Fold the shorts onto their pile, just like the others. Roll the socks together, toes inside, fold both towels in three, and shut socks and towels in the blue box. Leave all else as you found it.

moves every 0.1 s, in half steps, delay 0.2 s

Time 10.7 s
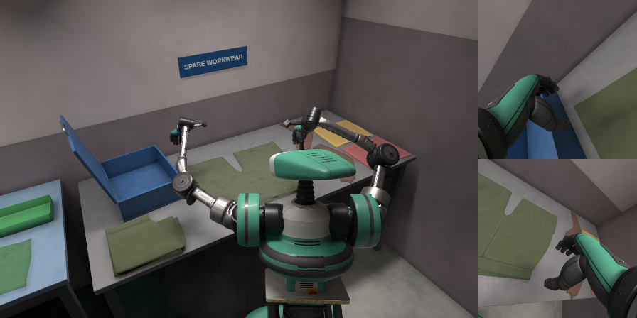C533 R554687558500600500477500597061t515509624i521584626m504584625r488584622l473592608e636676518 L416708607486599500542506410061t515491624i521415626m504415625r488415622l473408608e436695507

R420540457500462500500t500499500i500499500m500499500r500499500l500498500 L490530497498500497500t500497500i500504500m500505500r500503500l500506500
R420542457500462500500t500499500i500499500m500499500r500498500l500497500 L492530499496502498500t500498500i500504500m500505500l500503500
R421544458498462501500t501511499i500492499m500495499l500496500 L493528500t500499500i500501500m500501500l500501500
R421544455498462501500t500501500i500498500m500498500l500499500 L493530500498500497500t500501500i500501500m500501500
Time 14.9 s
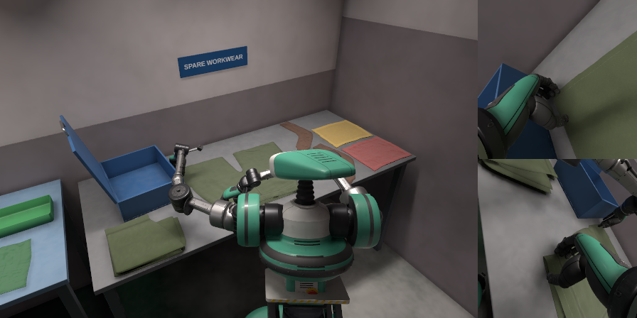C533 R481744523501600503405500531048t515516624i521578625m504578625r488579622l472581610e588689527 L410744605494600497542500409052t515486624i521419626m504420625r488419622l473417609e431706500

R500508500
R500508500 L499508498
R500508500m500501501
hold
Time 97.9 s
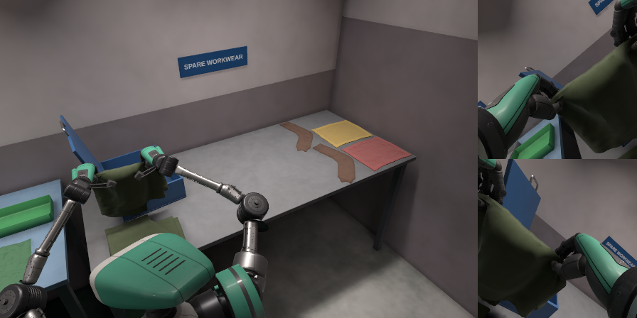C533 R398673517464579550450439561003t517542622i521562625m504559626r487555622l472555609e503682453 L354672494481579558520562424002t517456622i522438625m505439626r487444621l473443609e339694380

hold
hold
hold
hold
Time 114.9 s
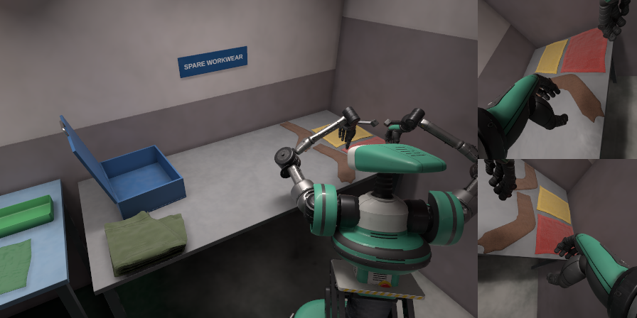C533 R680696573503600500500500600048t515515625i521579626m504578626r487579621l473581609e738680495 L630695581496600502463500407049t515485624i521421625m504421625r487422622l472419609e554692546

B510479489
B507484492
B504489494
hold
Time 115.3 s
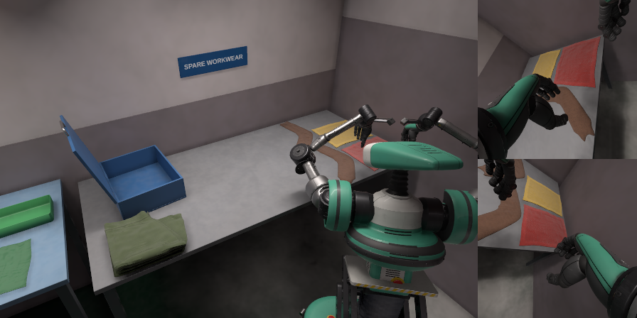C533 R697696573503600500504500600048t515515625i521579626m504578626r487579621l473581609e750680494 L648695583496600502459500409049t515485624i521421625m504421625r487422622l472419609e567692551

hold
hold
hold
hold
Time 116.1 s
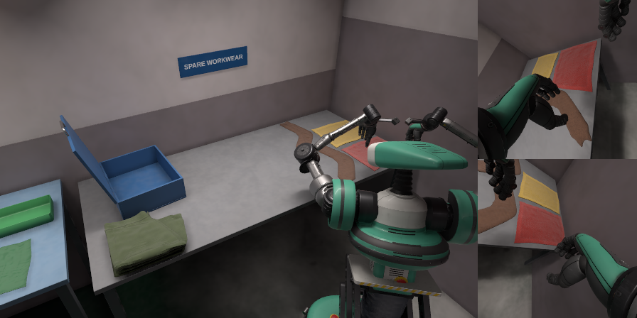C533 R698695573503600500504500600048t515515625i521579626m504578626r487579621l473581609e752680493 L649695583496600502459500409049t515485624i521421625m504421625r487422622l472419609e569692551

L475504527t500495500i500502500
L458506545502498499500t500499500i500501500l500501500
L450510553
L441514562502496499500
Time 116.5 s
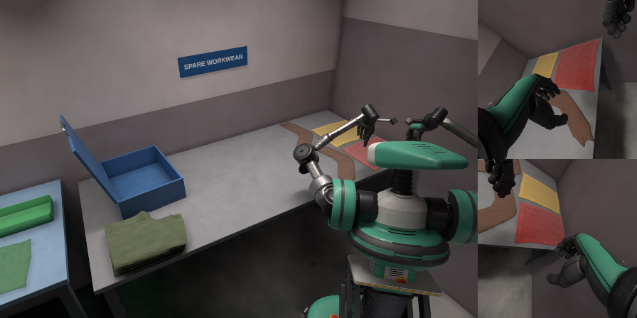C533 R698695573503600500504500600048t515515625i521579626m504578626r487579621l473581609e752680493 L645696588497600502459501409045t515482624i521423625m504422625r487422622l473420609e566694551

L437518567502496499500
L435520571
L435524571503498500500
L437526570503496500500
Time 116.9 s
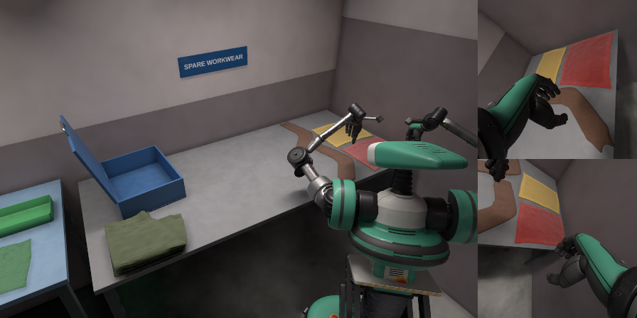C533 R698695573503600500504500600048t515515625i521579626m504578626r487579621l473581609e752680493 L634699600497600503461502408046t515484624i521423625m504422625r487422622l472420609e558698549

L437530567e473512490
L439530566503496498500e472510488
L439532566
L442534566504496499500
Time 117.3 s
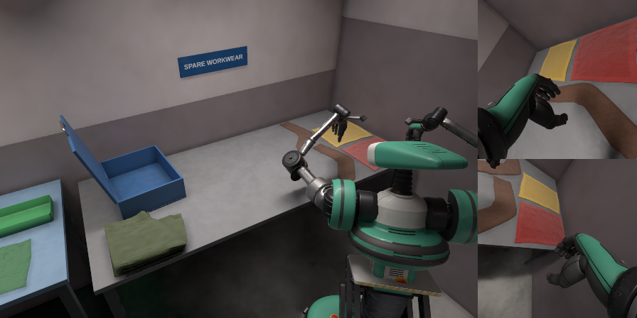C533 R698695573503600500504500600048t515515625i521579626m504578626r487579621l473581609e752680493 L622705614497600504463502407046t515484624i521423625m504422625r487422622l472420609e553700547

L443536565
L445536564
L443536565502496499500
L442538566
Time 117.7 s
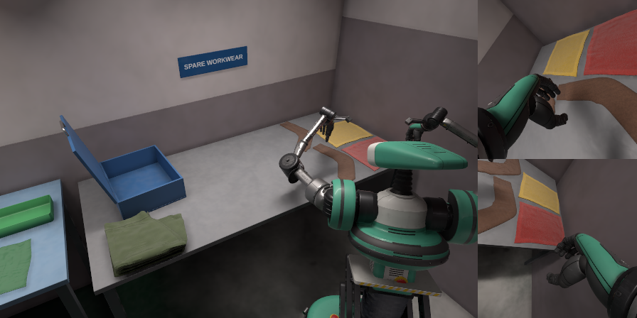C533 R698695573503600500504500600048t515515625i521579626m504578626r487579621l473581609e752680493 L608713629498600505465504407046t515484624i521423625m504422625r487422622l472420609e551703546

L440542570
L439548573501498502500
L439552573501496502500
L448556564
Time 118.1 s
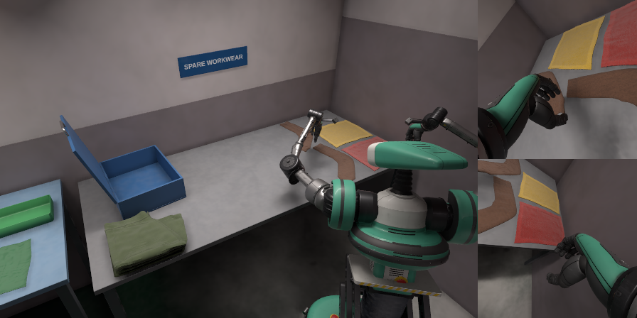C533 R698695573503600500504500600048t515515625i521579626m504578626r487579621l473581609e752680493 L596721643499600505467505406046t515484624i521423625m504422625r487422622l472420609e554705547

L457558553502496499500
L471560535
L485560520
L496556508
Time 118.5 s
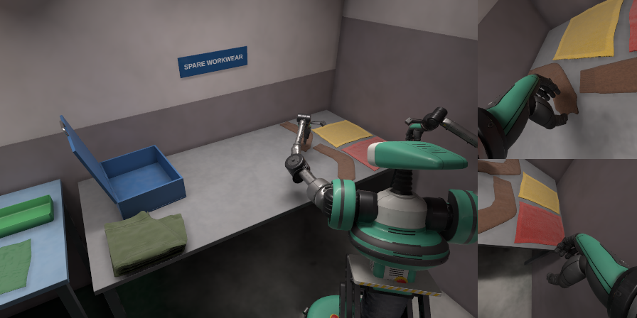C533 R698695573503600500504500600048t515515625i521579626m504578626r487579621l473581609e752680493 L587733654499600505469505405046t515484624i521423625m504422625r487422622l472420609e560706550

L500546503
L500526500
hold
hold
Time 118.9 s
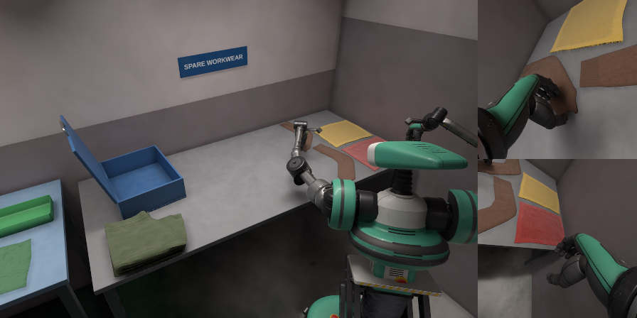C533 R698695573503600500504500600048t515515625i521579626m504578626r487579621l473581609e752680493 L586743656499600506469505405046t515484624i521423625m504422625r487422622l472420609e561710549

hold
L500500500
L500502500
L500502500
L500504500
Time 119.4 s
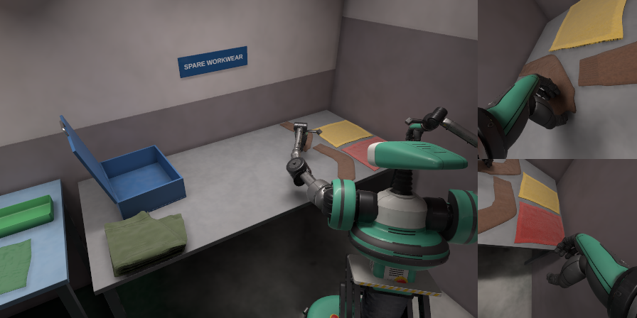C533 R698695573503600500504500600048t515515625i521579626m504578626r487579621l473581609e752680493 L586743656499600506469505405046t515484624i521423625m504422625r487422622l472420609e561710549

L500504500
L500506500
L499506498
hold
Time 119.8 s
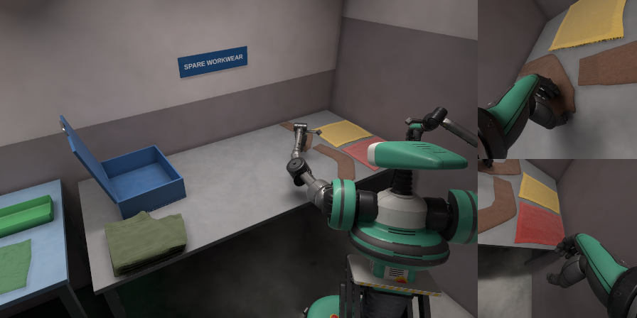C533 R698695573503600500504500600048t515515625i521579626m504578626r487579621l473581609e752680493 L586744656499600506469505405047t515484624i521423625m504422625r487422622l472420609e561711549

L500506500
hold
hold
hold
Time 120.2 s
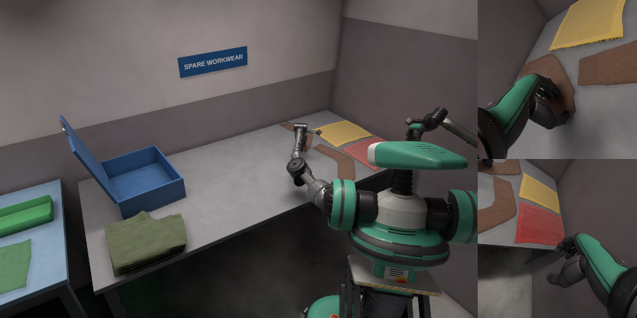C533 R698695573503600500504500600048t515515625i521579626m504578626r487579621l473581609e752680493 L586744656499600506469505405046t514483625i521422625m504422625r487422622l472420609e561711549

Lt502501501
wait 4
Lt501495500i500505500m500505500r500506500l500505500
hold
Lt501494500i500505500m500505500r500506500l500504500
Li500505500m500505500r500506500l500505500
Lt501494499m500504500r500506500l500505500
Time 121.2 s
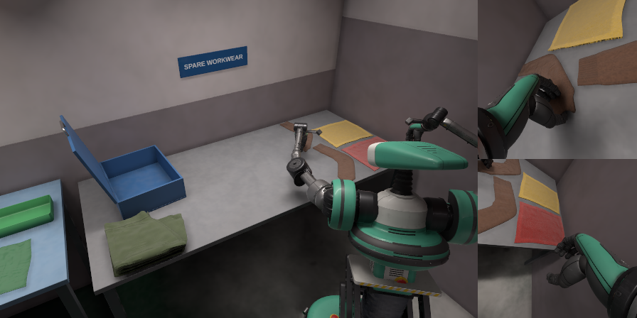C533 R698695572503600500504500600048t515515625i521579626m504578626r487579621l473581609e752680493 L586744655499600506469505405039t514481625i521428625m504428625r488429622l472425609e561710549

Lt501493499i500504500m500505500r500506500l500505500
Li500504500m500504500r500506500l500505500
Li500505500m500505500r500506500l500505500
Lt500495500i500505500m500505500r500506499l500506500
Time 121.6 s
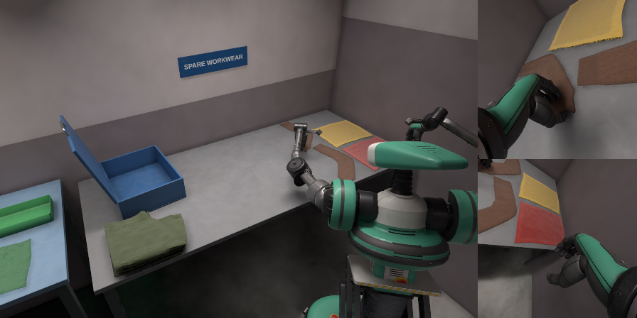C533 R698695573503600500504500600048t515515625i521579626m504578626r487579621l473581609e752680493 L586744656499600506469505405029t515477624i521433625m504434625r487437622l472432609e561711549

Li500505500m500505500r500506499l501506500
Lt500495500i500505500m500505500r500506500l501506500
Lt501494500i500505500m500505500l500506500
L498508501t501494500i500505500m500505500r500505500l500505500
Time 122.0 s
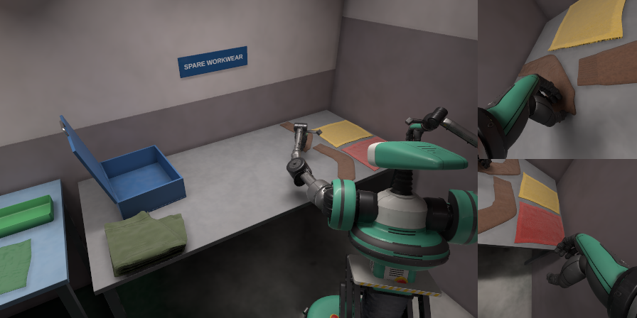C533 R698695573503600500504500600048t515515625i521579626m504578626r487579621l473581609e752680493 L586744656499600506469505405022t514475624i521438625m504439625r487444622l473438609e561711549

Lt501493500i500505500m500505500r500506500l500506500
Lt500493500i500506500m500505500r500506500l500506500
L498506501t500492500i500506500m500505500r500505500l500506500
Lt500492499i500507499m500505500l500505500
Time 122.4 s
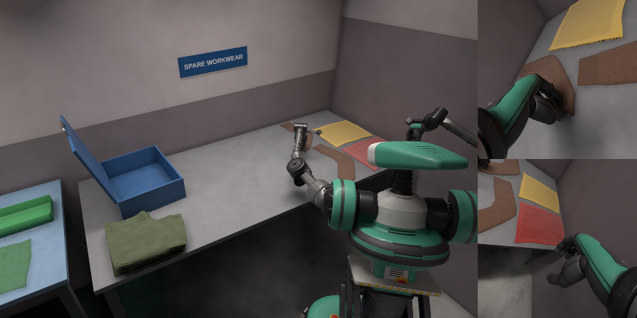C533 R698695572503600500504500600048t515515625i521579626m504578626r487579621l473581609e752680493 L586744656499600506469505405009t515470625i521445626m504446625r487451622l472447610e561711549

L498508501t500491499i500507499m500505500
Lt500492500m500505500
Li500504499
Li500502499m500501499
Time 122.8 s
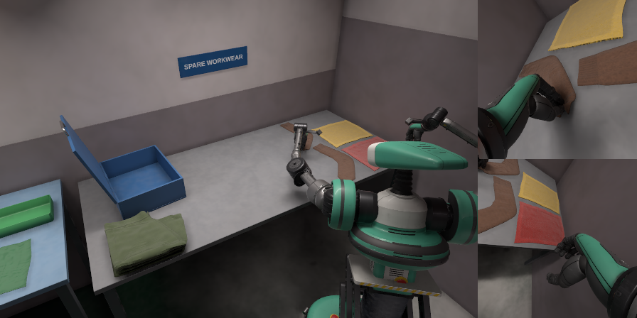C533 R698695573503600500504500600048t515515625i521579626m504578626r487579621l473581609e752680493 L586744656499600506469506405000t514464625i521451625m504451626r487453622l472451610e561711549

Lt502483494i499508497m500506497
L498508501t504472488i498514494m501509496
L498506501t505464481i497519490m501512494
hold
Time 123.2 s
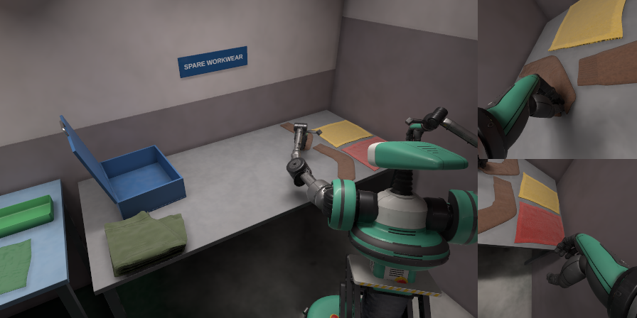C533 R698695573503600500504500600048t515515625i521579626m504578626r487579621l473581609e752680493 L586744656499600506469506405000t514461625i521452625m505451626r487453622l472451610e561711549

L500506500i498519491
Lt504466483
Lm498511494
hold
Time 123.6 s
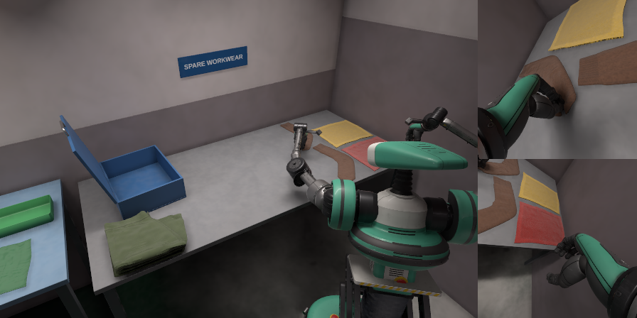C533 R698695573503600500504500600048t515515625i521579626m504578626r487579621l473581609e752680493 L586744656499600506469506405000t515460625i521452625m507451626r487453622l472451610e561711549

L500508500
hold
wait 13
L499498498
L498494494498500501500
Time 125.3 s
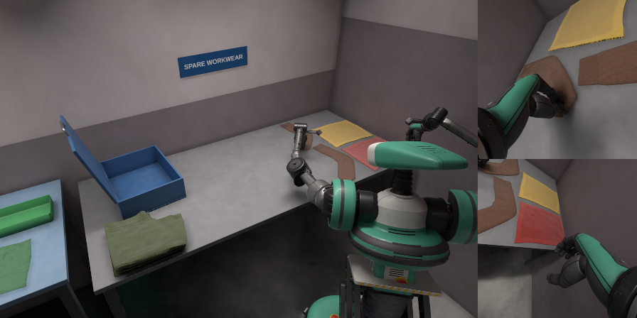C533 R698695573503600500504500600048t515515625i521579626m504578626r487579621l473581609e752680493 L586744656499600506469506405000t514460625i521452625m508452626r487453622l472451610e561711549

L496488488
L493482483
L490480480500502500500
L488486477502506499500
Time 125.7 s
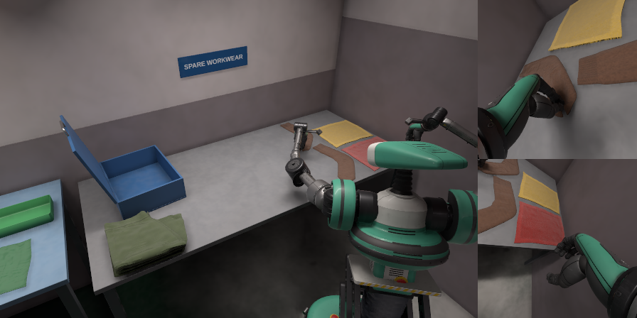C533 R698695573503600500504500600048t515515625i521579626m504578626r487579621l473581609e752680493 L585741653498600506469505405000t514459625i521452625m508451626r487453622l472451610e558711548

L485492476502508499500
L484494474502508499500
L483492473502506499500
L482494471502506499500
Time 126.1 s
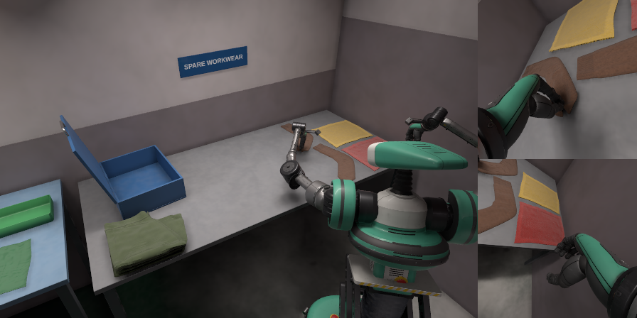C533 R698695573503600500504500600048t515515625i521579626m504578626r487579621l473581609e752680493 L583739649499600507465506407000t514459625i521452625m508451626r487453622l472451610e551712545

L485496476502506499500
L489500481
L493500490502502499500
hold
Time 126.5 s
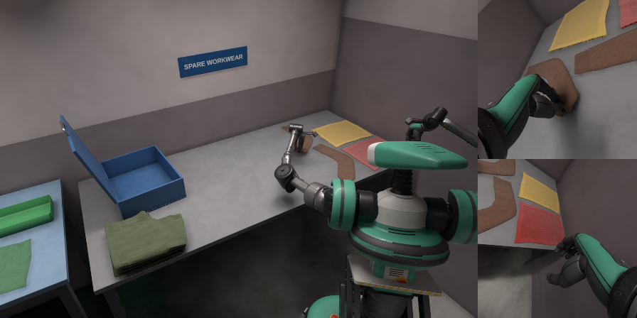C533 R698695573503600500504500600048t515515625i521579626m504578626r487579621l473581609e752680493 L580739644500600509462508408000t514459625i521452625m508451626r487453622l472451610e545714541

hold
hold
L496500491500502500500
L489500481500504500500
L476500470500504500500
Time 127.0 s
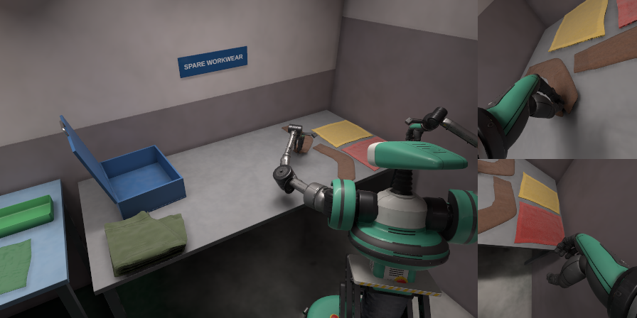C533 R698695573503600500504500600048t515515625i521579626m504578626r487579621l473581609e752680493 L579739644500600509461508408000t514459625i521452625m508451626r487453622l472451610e543714540

L472498464500506500500
L469498456500508500500
L466498453498508501500
L465498451497508500500
